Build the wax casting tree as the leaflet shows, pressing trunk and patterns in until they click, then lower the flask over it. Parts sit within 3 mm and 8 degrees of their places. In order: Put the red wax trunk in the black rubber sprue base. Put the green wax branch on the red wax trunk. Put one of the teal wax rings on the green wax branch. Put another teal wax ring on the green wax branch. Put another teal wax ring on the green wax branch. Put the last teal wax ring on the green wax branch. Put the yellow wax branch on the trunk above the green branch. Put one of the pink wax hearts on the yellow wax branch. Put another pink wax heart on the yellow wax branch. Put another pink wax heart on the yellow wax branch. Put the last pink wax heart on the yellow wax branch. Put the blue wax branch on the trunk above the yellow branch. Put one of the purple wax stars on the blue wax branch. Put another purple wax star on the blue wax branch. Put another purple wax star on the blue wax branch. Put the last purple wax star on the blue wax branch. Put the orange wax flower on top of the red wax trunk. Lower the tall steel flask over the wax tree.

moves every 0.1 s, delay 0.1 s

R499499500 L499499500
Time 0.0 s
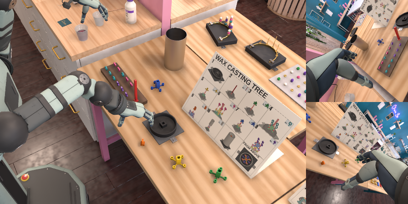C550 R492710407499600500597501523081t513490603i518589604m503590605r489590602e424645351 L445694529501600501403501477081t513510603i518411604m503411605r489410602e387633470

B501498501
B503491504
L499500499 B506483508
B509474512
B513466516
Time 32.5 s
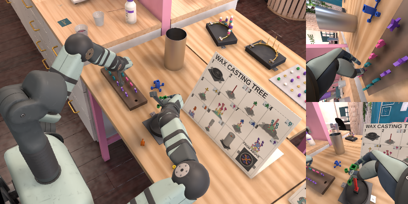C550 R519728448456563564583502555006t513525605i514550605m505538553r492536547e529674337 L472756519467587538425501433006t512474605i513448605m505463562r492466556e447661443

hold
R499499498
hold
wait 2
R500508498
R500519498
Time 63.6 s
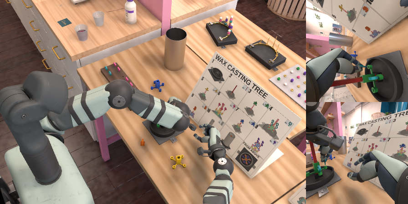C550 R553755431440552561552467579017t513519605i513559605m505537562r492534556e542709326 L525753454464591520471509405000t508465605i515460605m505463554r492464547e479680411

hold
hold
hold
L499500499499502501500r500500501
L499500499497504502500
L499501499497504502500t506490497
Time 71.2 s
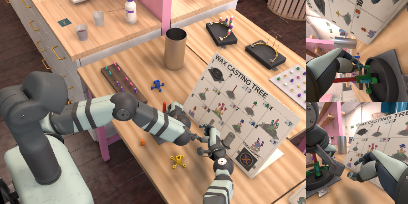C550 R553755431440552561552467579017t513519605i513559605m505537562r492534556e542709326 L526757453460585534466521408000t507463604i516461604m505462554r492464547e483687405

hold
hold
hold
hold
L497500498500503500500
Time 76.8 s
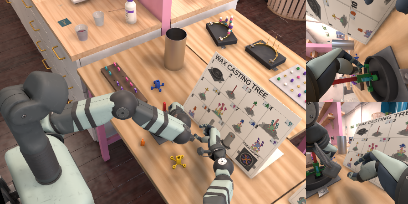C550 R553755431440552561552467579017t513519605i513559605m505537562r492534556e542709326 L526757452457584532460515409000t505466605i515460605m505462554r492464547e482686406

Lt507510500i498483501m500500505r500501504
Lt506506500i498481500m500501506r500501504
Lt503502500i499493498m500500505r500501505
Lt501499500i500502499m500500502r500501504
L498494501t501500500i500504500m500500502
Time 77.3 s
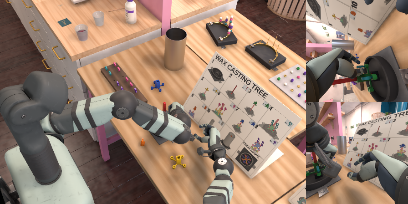C550 R553755431440552561552467579017t513519605i513559605m505537562r492534556e542709326 L526757452457584532460515409008t511474605i513443605m505463560r492466552e482686406

L498487503r500500502
L493479512498502498500r500500501
L486473526495504495500m500500501
L480471537493506493500
L476473541492507492500
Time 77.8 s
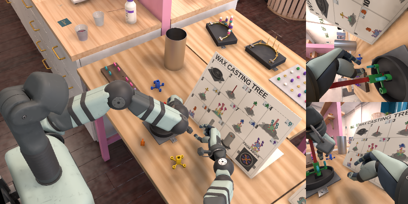C550 R553755431440551561552467579017t513519605i513559605m505537562r492534556e542709326 L524749458460586531458513410006t512474605i513447605m505463562r492466555e477676412

L471479541491507491500
L466487540491507491500
L462497538491508491500
L458505535491507491500
L456510532491507492500
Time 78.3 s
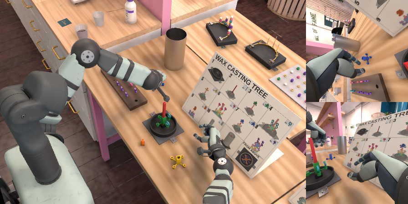C550 R553755431440552561552467579017t513519605i513559605m505537562r492534556e542709326 L508740480478595521447507415006t512474605i513447605m505463562r492466555e451659437

L456512531492507492500
L456513530492506492500
L456514530492506492500e435523530
L457513530492507492500
L457512531492507492500
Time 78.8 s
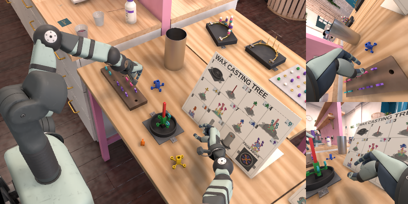C550 R552755431440552561552467579017t513519605i513559605m505537562r492534556e542709326 L488746495493599509439503421006t512474605i513447605m505463562r492466555e416663456

L457509532492507492500
L458507533492507492500
L460505533492507492500
L463503532493506493500
L472504525495504495500
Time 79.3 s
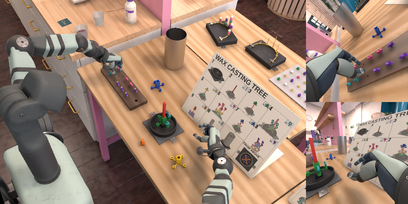C550 R552755431440552561552467579017t513519605i513559605m505537562r492534556e542709326 L464752515510599491428501431006t512474605i513447605m505463562r492466555e389680461

L483508514497502497500
L492508504498501499500
L497503500
hold
hold
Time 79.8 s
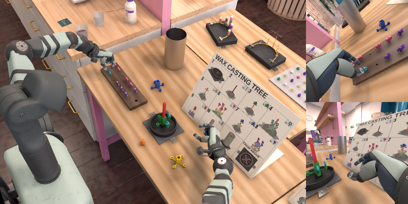C550 R552755431440552561552467579017t513519605i513559605m505537562r492534556e542710326 L456756522515598485425501434006t512474605i513447605m505463562r492466555e387685462

hold
L500499498
hold
L499503498501500499500
L499509498
L499513497
L499513498
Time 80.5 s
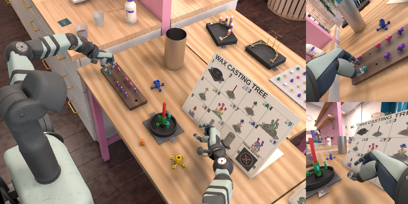C550 R552755431440552561552467579017t513519605i513559605m505537562r492534556e542709326 L456758522515598486425502434006t512474605i513447605m505463562r492466555e387686463

L499509498
hold
hold
Lt500499500
Lt500496500i500503500
Lt500495500i500505500
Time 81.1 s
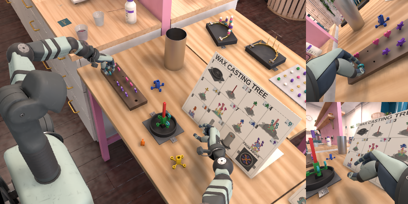C550 R552755431440552561552467579017t513519605i513559605m505537562r492534556e542709326 L456762522515598486425502434006t512474605i513447605m505463562r492466555e387688463

Lt500495500
Lt500495500i500505500
Lt500495500i500505500
Lt500495500i501505500
L500494498t500497499
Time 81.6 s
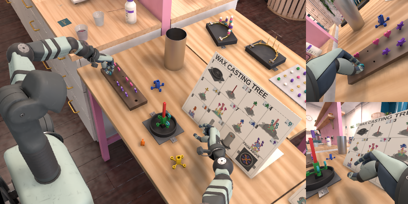C550 R552755431440552561552467579017t513519605i513559605m505537562r492534556e542709326 L456762522515598486425502434000t512467605i513454606m505463562r492466555e387688463

L500487497t501492497i502508497m500500498r500500498e499498499
L507482490t501491497i502510497m500500497
L517481480r500500497
L526482470m500500497
L531485464i500508497r500500498
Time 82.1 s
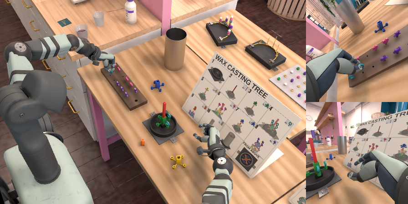C550 R552755431440552561552467579017t513519605i513559605m505537562r492534556e542709326 L460756518516598486425502434000t512464604i515456606m505463560r492466553e386686462

L533490461i500508497m500500497r500500498
L534493460500499500500t501491497r500500498
L534496459t501490497m500500497r500500498
L534498459r500499498
L534498458t502489497m500499498e527488501
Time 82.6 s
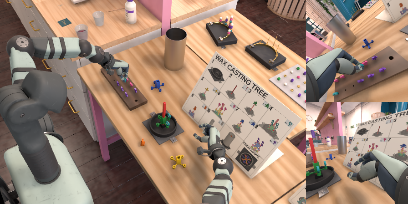C550 R552755431440552561552467579017t513519605i513559605m505537562r492534556e542710326 L477751498515598486426502433000t512466605i514458605m505463556r492466550e392678461

L534498458i502508497
L533499459t502488497r500499499
L534499459i501508497
L534498459499499500500
L534498459
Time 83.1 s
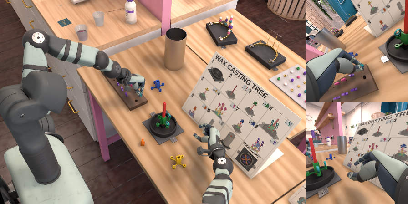C550 R552755431440552561552467579017t513519605i513559605m505537562r492534556e542709326 L494751479515598486426502433000t511466606i516459605m505462554r492465548e409670460

L533497461
L531497463
L523500471
L513505483
L505505493
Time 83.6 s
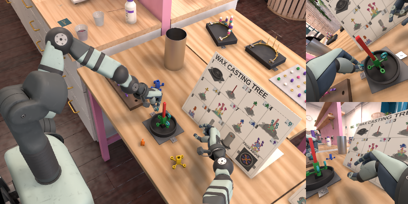C550 R553755431440552561552467579017t513519605i513559605m505537562r492534556e542709326 L512751458515598485426501432000t511466606i514459605m505462554r492464548e430664453

L501502498
hold
hold
hold
hold
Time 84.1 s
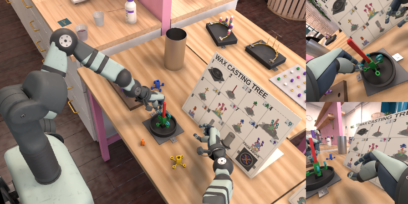C550 R552755431440552561552467579017t513519605i513559605m505537562r492534556e542709326 L514752455515598485426501432000t511466606i514459605m505462554r492464548e433664453

hold
L500500499
hold
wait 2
L499499499499498501500
L500499499498495503500e508501498
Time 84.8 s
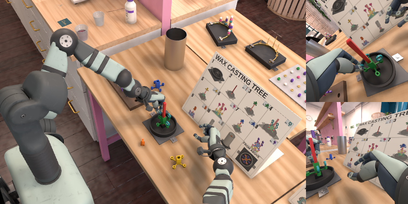C550 R552755431440552561552467579017t513519605i513559605m505537562r492534556e542709326 L515753455515598485427501432000t511466606i514459605m505462554r492464548e433664453

L500499498497491505500
L500500498496489506500t502487496
L500501498496490505500
L500502499497493504500
L500505499
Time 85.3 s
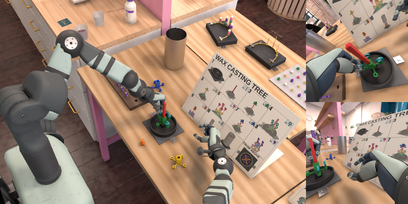C550 R553755431440552561552467579017t513519605i513559605m505537562r492534556e542709326 L515753455510598481438491422000t511466606i514459605m505462554r492464548e438663450

L499507499
L499505499500500500500
hold
hold
hold
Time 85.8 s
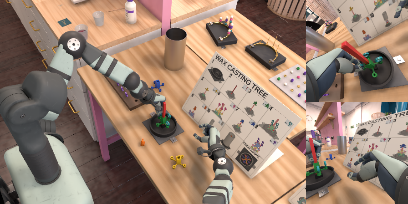C550 R552755431440552561552467579017t513519605i513559605m505537562r492534556e542709326 L515755454509598480440489421000t510466606i514459605m505462554r492464548e440664449

hold
L498504500t503484495i502511496
L498506500t503482494i502512495
Lt503481494i501513495m500500499
L499506499r500499499
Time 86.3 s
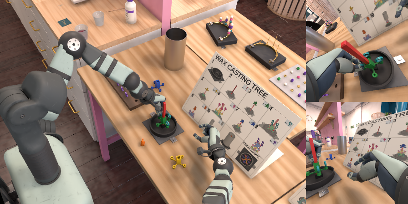C550 R552755431440552561552467579017t513519605i513559605m505537562r492534556e542709326 L515755455509598480440489421000t511466606i516459605m505462554r492464548e441664450

L499506499
hold
Lt503481493
hold
hold
L497503499502503498500
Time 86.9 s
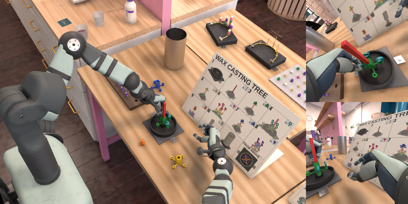C550 R552755431440552561552467579017t513519605i513559605m505537562r492534556e542710326 L515755455509598480440489420000t511466606i517460605m505462553r492463547e441664450

L496501499503505496500
L496502499502504497500
hold
L498504499
L499507499
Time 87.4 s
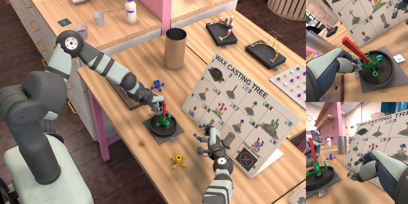C550 R552755431440552561552467579017t513519605i513559605m505537562r492534556e542710326 L514755455512598482436494423000t511464605i517459605m505462553r492463547e438664451

L498510499t504483494
L498514499
L497517499t503483494
L497519500
L496520500
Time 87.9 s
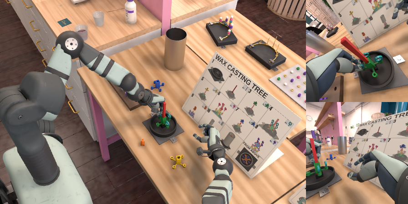C550 R552755430440552561552466579017t513519605i513559605m505537562r492534556e542710326 L515756454514598483436496423000t510466606i517461604m505462553r492463547e439665451

hold
L495512499
L494506499
L495501499
L495497499
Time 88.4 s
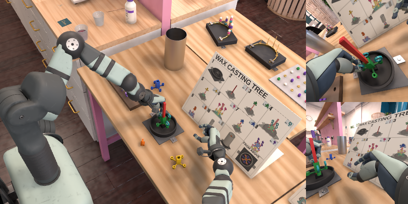C550 R552755431440552561552467579017t513519605i513559605m505537562r492534556e542710326 L515756455514598483436495423000t507466605i517463604m505462553r492463547e439665451

L496496499
hold
L499498499
Lt508486496i499511495
hold
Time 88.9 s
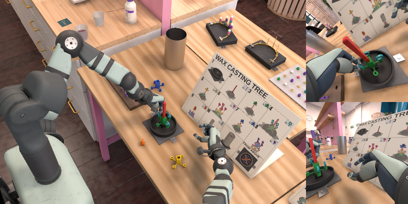C550 R552755431440552561552467579017t513519605i513559605m505537562r492534556e542709326 L514755455512598482436494423000t506463604i517462604m505462553r492463547e438664451

hold
L497497498
L495495496
L493495495
L493497495
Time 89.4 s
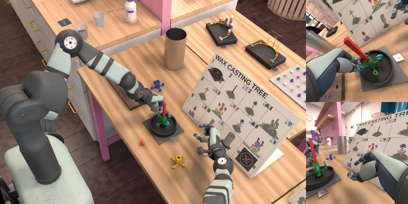C550 R553755431440552561552467579017t513519605i513559605m505537562r492534556e542709326 L514754454512598482436494423000t505464605i517462604m505462553r492463547e437663450

L495498497
hold
L499500499
hold
Lt510485495
hold
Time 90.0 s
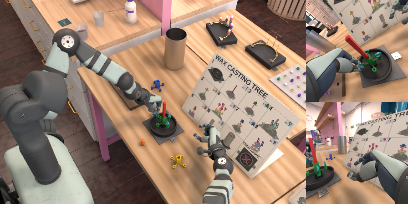C550 R553755431440552561552467579017t513519605i513559605m505537562r492534556e542709326 L512754453512598482436494423000t505464605i517462604m505462553r492463547e436662450

hold
L501500501497500501500
L503500503494500503500
L506501506491499505500
L508502507489499506500t510486496i501512494
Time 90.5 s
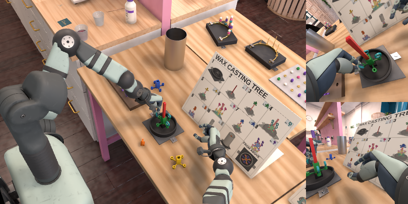C550 R552755431440552561552467579017t513519605i513559605m505537562r492534556e542709326 L512754453511597479436491424000t506463604i517462604m505462553r492463547e436663451

L506503506491499505500
L503505503495499503500
L500506500
L499506499
L498505499t511483495i502511495
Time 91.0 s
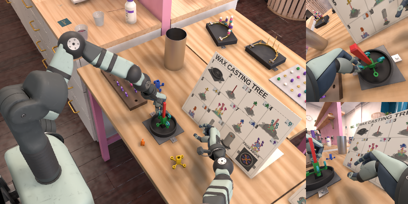C550 R553755431440552561552467579017t513519605i513559605m505537562r492534556e542709326 L515756456503594466439475425000t505465605i515462604m505462553r492463547e439667452

hold
hold
hold
hold
L499501498
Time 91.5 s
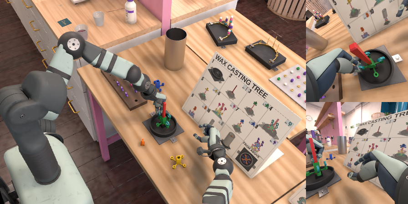C550 R552755431440552561552467579017t513519605i513559605m505537562r492534556e542709326 L515756456504594466439476425000t504466605i515464603m505462553r492463547e439667452

L499498498
L499497498
L500496499
hold
hold
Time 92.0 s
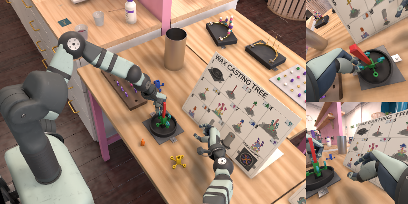C550 R553755431440552561552467579017t513519605i513559605m505537562r492534556e542709326 L515755456503594466439475425000t505465605i515463604m505462553r492463547e439666452

L499499499
hold
hold
L499499500493501499500
L499499501488501498500
L498500501491500499500
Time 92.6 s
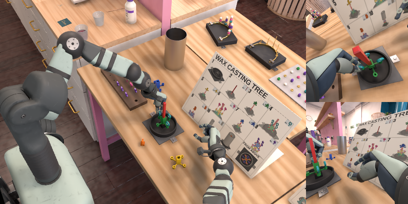C550 R553755431440552561552467579017t513519605i513559605m505537562r492534556e542709326 L515755456504592460438471427000t505465605i515463604m505462553r492463547e438667453

L499501500
L500502498499500500500
L500503498
L499504499
L499505500
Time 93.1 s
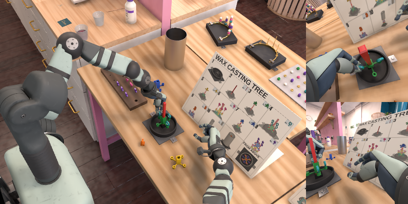C550 R553755431440552561552467579017t513519605i513559605m505537562r492534556e542709326 L515756456504589455438467429000t505465605i515463604m505462553r492463547e436669455

hold
Lt513483495
hold
hold
R496499499501503498500 L498501498
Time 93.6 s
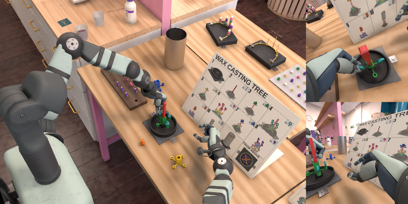C550 R552755431440552561552467579017t513519605i513559605m505537562r492534556e542709326 L516756456505589455438467429000t504466605i516464603m505462553r492463547e437670455

R492498498501506497500 L498498498
R486497496502510495500 L498496499
R480496495503513492500 L499495499
R477497494503515491500
R476497495503516491500
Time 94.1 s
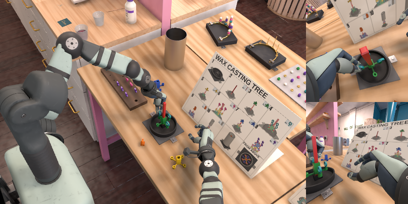C550 R546754430456554572560459568017t513519605i513559605m505537562r492534556e543704321 L515755456504589455438467429000t505465605i515463604m505462553r492463547e436669455

R477498495503516491500
R477498495503516491500
R477498496503516491500
R476497496503516491500e498518515 L499499499
R476498496503516491500
